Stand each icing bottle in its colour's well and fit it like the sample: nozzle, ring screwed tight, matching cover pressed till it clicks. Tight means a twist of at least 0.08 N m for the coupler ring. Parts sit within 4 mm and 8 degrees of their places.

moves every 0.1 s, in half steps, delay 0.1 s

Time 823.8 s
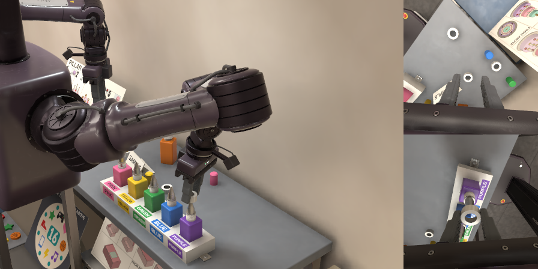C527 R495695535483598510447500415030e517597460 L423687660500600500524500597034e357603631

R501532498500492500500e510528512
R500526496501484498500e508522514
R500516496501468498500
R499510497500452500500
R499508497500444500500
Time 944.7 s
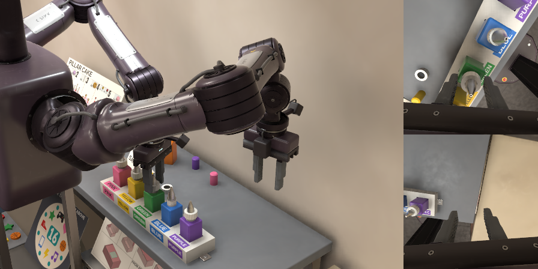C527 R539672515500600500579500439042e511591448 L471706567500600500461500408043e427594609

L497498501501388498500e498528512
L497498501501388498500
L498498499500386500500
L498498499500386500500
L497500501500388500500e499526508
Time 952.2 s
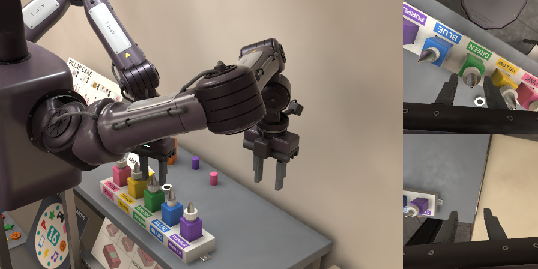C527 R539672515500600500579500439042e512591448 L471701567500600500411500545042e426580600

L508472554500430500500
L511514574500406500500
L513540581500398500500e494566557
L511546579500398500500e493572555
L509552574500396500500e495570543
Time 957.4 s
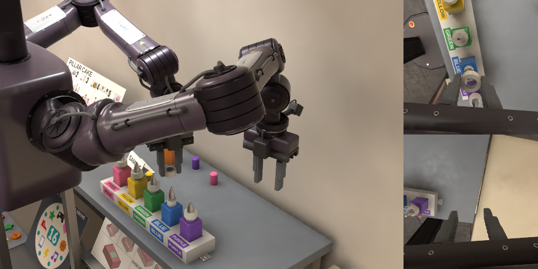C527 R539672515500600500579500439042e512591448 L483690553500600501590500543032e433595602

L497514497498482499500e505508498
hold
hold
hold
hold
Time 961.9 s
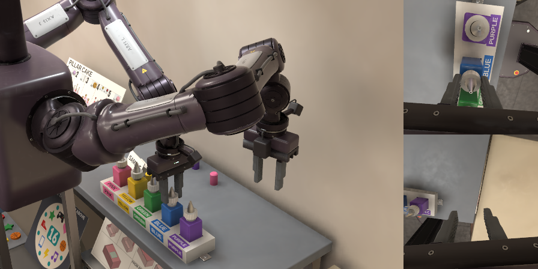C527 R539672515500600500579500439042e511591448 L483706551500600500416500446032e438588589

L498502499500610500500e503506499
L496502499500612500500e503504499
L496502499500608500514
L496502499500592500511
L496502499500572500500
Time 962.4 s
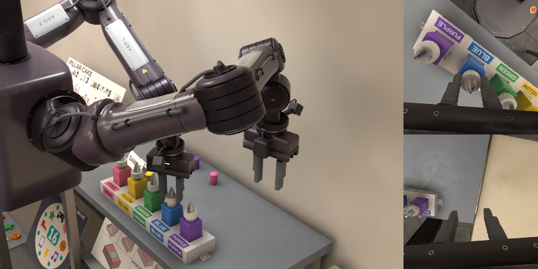C527 R539672515500600500579500439042e512591448 L483706551500600500410500544031e438588589

L496502499500540500500
hold
hold
hold
hold
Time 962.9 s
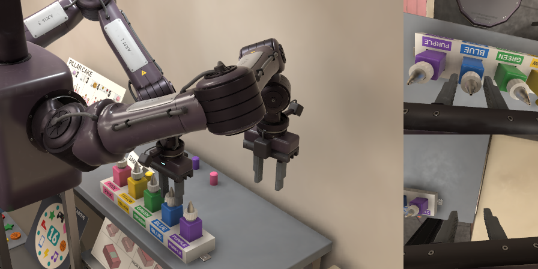C527 R539672515500600500579500439042e511591448 L483706551500600500430500571043e438586586

hold
hold
L497498501500474500500
L497498501500442500500
L497500501501416498500
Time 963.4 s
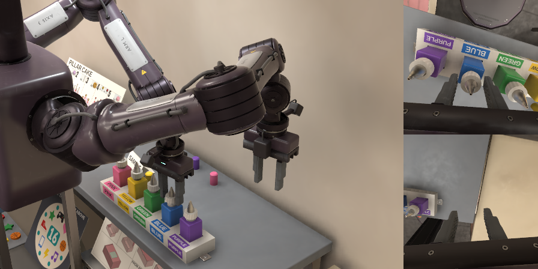C527 R539672515500600500579500439042e511591448 L483706551500600500420499561043e438586586

L496500500501400498500
L496498500500394500500
L496498500500392500500
L496500499500392500500
L498498499501392498500
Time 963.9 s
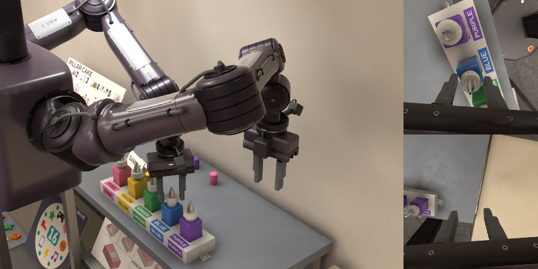C527 R539672515500600500579500439042e511591448 L483706551500600500405500469043e438594594

L497498501501392498500
L497498501500392500500
L496498499500392500500e499528515
L496498499501390498500
L497500501501390498500
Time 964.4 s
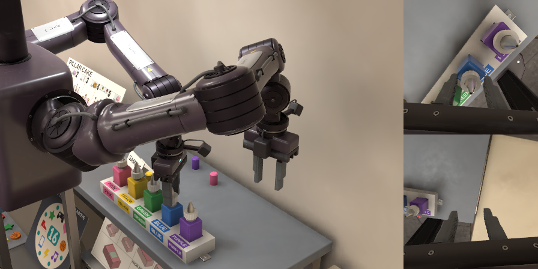C527 R539672515500600500579500439042e511591448 L483706551500600500479500402043e438603600

L497500501500392500500e502528507
L498498499500392500500e503508499
L498498499501392498500e502494494
L496498499500392500500e500500500
L496498500500392500500e500498500
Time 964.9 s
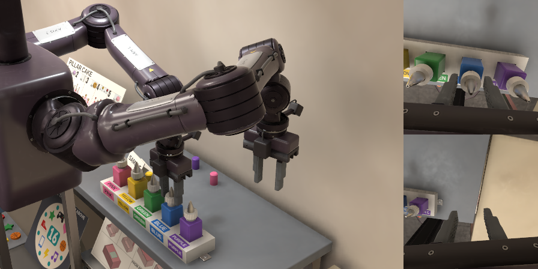C527 R539672515500600500579500439042e511591448 L483706551500600500573500432043e438608601

L497498501500392500500e503504497
L497498501500392500500e503504497
L497500501500390500500e500502500
L496498499501392498500e501496496
L496496499501392498500e500500500
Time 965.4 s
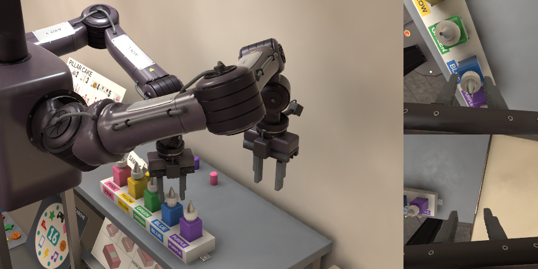C527 R539672515500600500579500439042e511591448 L483706551500600500596500529043e437608602

L497498501500394500482e501496498
L496500500500410500500
L497498501500430500500
L497500501500460500500e503508499
hold
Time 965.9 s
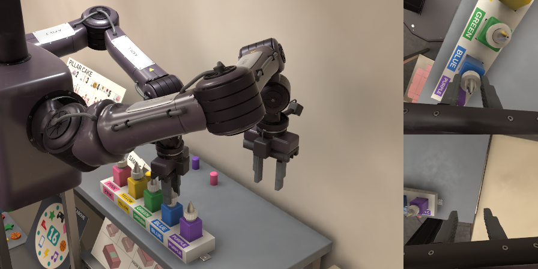C527 R539672515500600500579500439042e511591448 L483706551500600500544500590032e437609602

hold
hold
L496498500500500500504
hold
hold
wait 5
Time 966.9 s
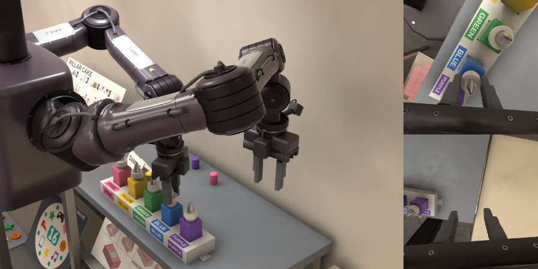C527 R539672515500600500579500439042e511591448 L483706551500600500542500591031e437609602

L496498499500528500500
L496498499500560500500
L498498499500584500500
L498498499500600500500e503472486
L498498499498606499500
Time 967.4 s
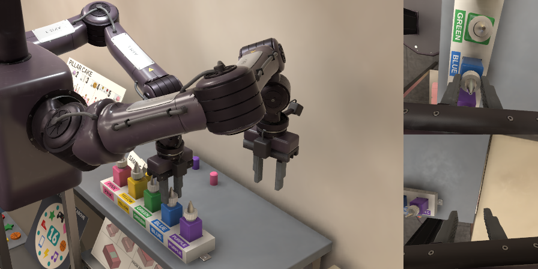C527 R539672515500600500579500439042e511591448 L483706551500600501580500560031e438606601

L496498499498608499500e502468482
L496498499500608500500
L497498501500608500500
L497498501500608500500e500466477
L496498500500608500500
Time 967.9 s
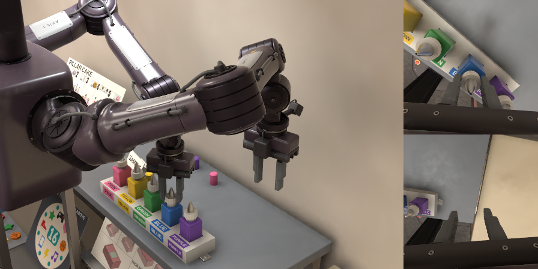C527 R539672515500600500579500439042e511591448 L483706551500600500592501462031e438597596

L496498499500610500500
L496498499498610499500e500468472
L496500500498608499500e500482483
L497500501500608500500e501494492
L497498501500608500500e502500494
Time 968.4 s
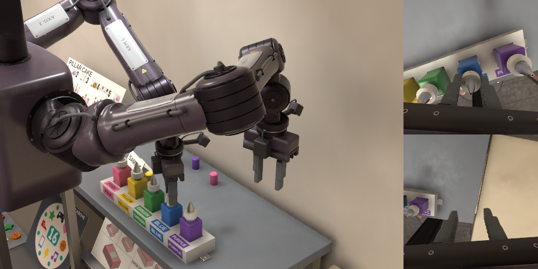C527 R539672515500600500579500439042e511591448 L483706551500600500514500401031e438589590

L498498499500608500500e502504501
L498500499500608500500e503506503
L496500499500610500500e502504501
L496500499500610500500e503502499
L496500499500608500500e503502499
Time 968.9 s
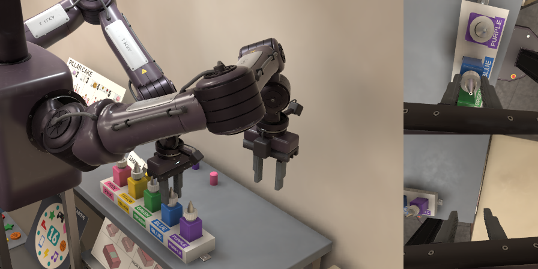C527 R539672515500600500579500439042e511591448 L483706551500600501421501439031e438589589

L498500499500608500500e503504499
L497500501499608502500e501502498
L497500501499610502500e502506501
L496500499500606500515
L496500499500590500511
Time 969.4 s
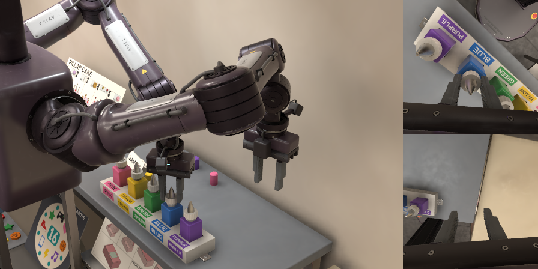C527 R539672515500600500579500439042e511591448 L483706551500600500407500536031e438589589

L496500499500570500500
L496500499500538500500
L496500500500512500500
hold
hold
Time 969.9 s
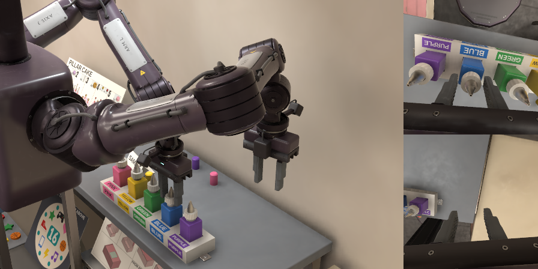C527 R539672515500600500579500439042e511591448 L483706551500600501431500572042e438585585

L497498501
hold
hold
L498498499500472500500
L498498499500442500500
L497500501500418500500
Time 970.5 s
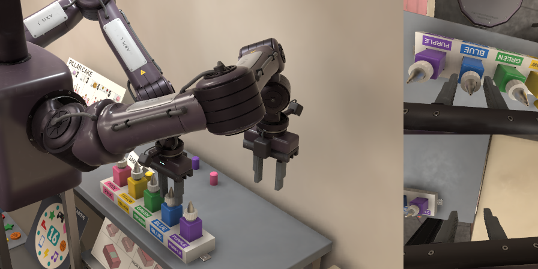C527 R539672515500600500579500439042e511591448 L483706551500600500425500566042e438586586

L497500501500400500500
L497498501501392498500
L497498501501392498500
L496498500500392500500
L496498499500392500500
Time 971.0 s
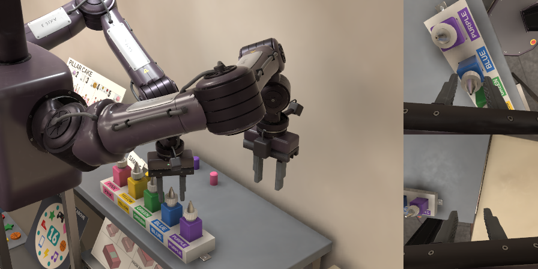C527 R539672515500600500579500439042e511591448 L483706551500600501402500479042e438594594

L498500499501392498500
L497500501501392498500
L497498501500392500500
L498498499500392500500
L496498499501392498500
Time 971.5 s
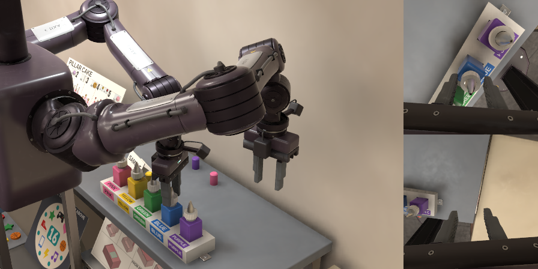C527 R539672515500600500579500439042e511591448 L483706551500600500468500405042e438604600

L496498500501392498500e501514503
L496500500500390500500e503506497
L498498499500390500500e501498498
L498498499500392500500e500500500
L497498501500392500500e501496498
